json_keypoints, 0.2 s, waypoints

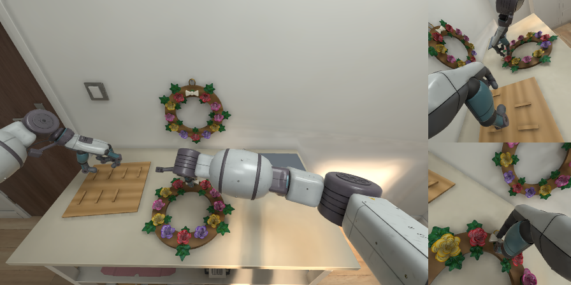R 715 99 46, -1 0 -100, 100 -7 -1, 4, tips 21 41 153, 24 75 156, 8 54 90. L 694 439 143, 0 0 -100, -35 94 0, 31, tips 24 -23 135, 24 -93 136, 8 -55 93. Base. Head 0 38. Camera 195 0 670, 79 0 -62, 0 -100 0
{"right": {"points": [715.6, 98.0, 166.1, 703.1, 99.3, 46.2, 726.7, 97.8, 46.0], "thumb": [21.1, 40.7, 153.3], "index": [23.7, 75.2, 155.7], "middle": [8.4, 54.4, 90.4]}, "left": {"points": [693.7, 439.2, 262.8, 684.9, 463.1, 142.8, 702.4, 415.6, 142.7], "thumb": [24.0, -23.0, 135.4], "index": [24.3, -93.4, 136.3], "middle": [8.0, -54.7, 93.1]}, "base": [0.0, 0.0, 0.000], "head": [0.000, 0.665]}

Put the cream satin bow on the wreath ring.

{"right": {"points": [715.8, 98.0, 166.1, 702.0, 99.4, 46.1, 728.2, 97.7, 46.0], "thumb": [21.1, 38.8, 153.2], "index": [23.7, 76.4, 155.2], "middle": [8.4, 54.4, 90.9]}, "left": {"points": [693.8, 439.1, 262.5, 685.0, 462.9, 142.5, 702.4, 415.6, 142.5], "thumb": [23.9, -22.8, 135.4], "index": [24.4, -93.4, 136.2], "middle": [8.0, -54.8, 93.1]}}
